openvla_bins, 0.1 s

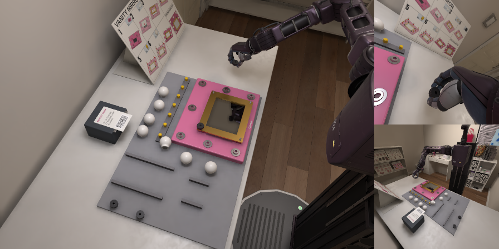R 197 -254 1218, -5 57 82, -65 -64 41, 19, tips 13 23 104, 20 54 105, 5 55 105, -8 36 47, -19 35 43. Base. Camera 943, 4 -57 -82

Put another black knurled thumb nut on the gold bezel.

132 139 121 129 120 116 14 128 128 128 128 128 128 128 128 128 128 128 128 128 128 128 128 128 128
